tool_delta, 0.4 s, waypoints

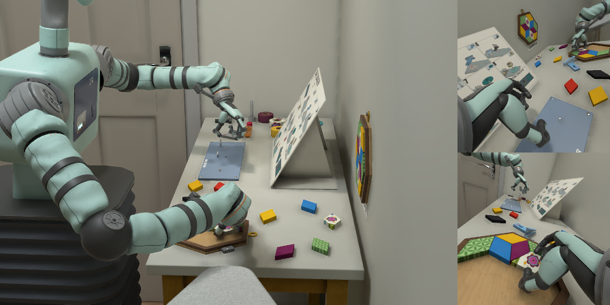R -21 690 1409, -32 86 40, 57 -15 80, 21, tips 14 16 91, 14 61 92, 6 37 57. L -16 611 1823, -24 91 -35, -83 0 56, 31, tips 13 -9 91, 13 -69 91, 5 -37 62. Base. Camera 705, -1 34 94, 100 2 0

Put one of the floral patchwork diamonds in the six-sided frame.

R500501501500500500506t499496500i500505500m500500499 L500500500500500500499t500500500i500500500m500500500 B500500500
